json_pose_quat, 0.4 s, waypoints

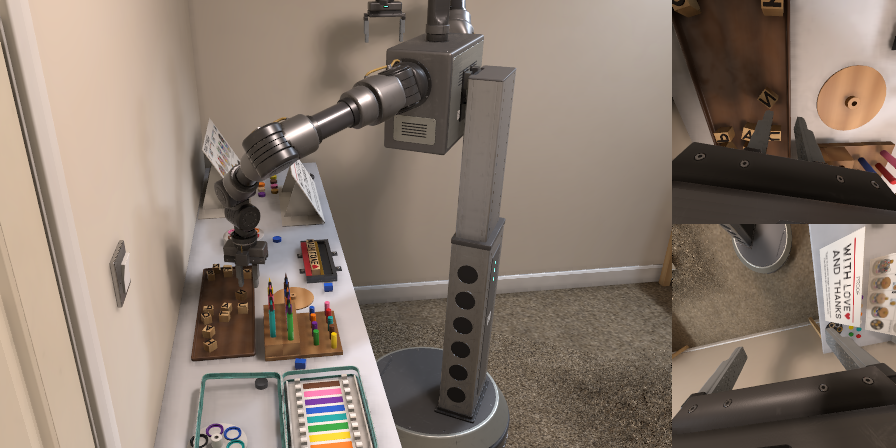R 343 -352 1389, 0 0 -100, 84 54 0, 110. L 400 486 849, 1 -3 -100, -95 -31 0, 31. Base. Camera -450 1698 1706, 39 -82 -42, -90 -43 -1
{"right": {"position": [0.343, -0.352, 1.389], "rotation": [0.001, 0.482, 0.876, -0.002], "gripper": 0.110}, "left": {"position": [0.400, 0.486, 0.849], "rotation": [0.011, 0.808, -0.589, 0.013], "gripper": 0.031}, "base": [0.000, 0.000, 0.000]}

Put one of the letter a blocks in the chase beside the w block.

{"left": {"position": [0.431, 0.554, 0.833], "rotation": [0.000, 0.784, -0.620, -0.001]}}
